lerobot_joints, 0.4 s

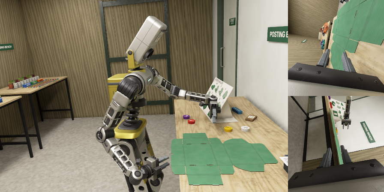R joints -36 -2 26 90 110 -84 -32, 217 -184 801, 61 79 1, 0 0 100, 29. L joints 36 40 -40 64 126 -77 -4, 487 172 916, 2 -95 -31, -4 31 -95, 39. Torso joints 468. Base. Camera 420 -1305 1476, -25 93 -25, 97 24 -8
{"right_j1.pos": -35.5, "right_j2.pos": -1.8, "right_j3.pos": 26.1, "right_j4.pos": 90.4, "right_j5.pos": 109.7, "right_j6.pos": -84.5, "right_j7.pos": -32.1, "right_grip.pos": 27, "left_j1.pos": 36.4, "left_j2.pos": 39.9, "left_j3.pos": -40.5, "left_j4.pos": 64.3, "left_j5.pos": 125.7, "left_j6.pos": -76.7, "left_j7.pos": -3.9, "left_grip.pos": 35, "t1.pos": 467.8, "forward.pos": 0.0, "left.pos": 0.0, "turn_left.pos": 0.0}

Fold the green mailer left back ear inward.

{"right_j1.pos": -34.5, "right_j2.pos": -1.9, "right_j3.pos": 20.2, "right_j4.pos": 92.1, "right_j5.pos": 108.8, "right_j6.pos": -78.0, "right_j7.pos": -31.6, "right_grip.pos": 27, "left_j1.pos": 36.3, "left_j2.pos": 39.9, "left_j3.pos": -40.6, "left_j4.pos": 64.7, "left_j5.pos": 125.6, "left_j6.pos": -76.4, "left_j7.pos": -3.7, "left_grip.pos": 35, "t1.pos": 467.2, "forward.pos": 0.1, "left.pos": 0.0, "turn_left.pos": 0.0}
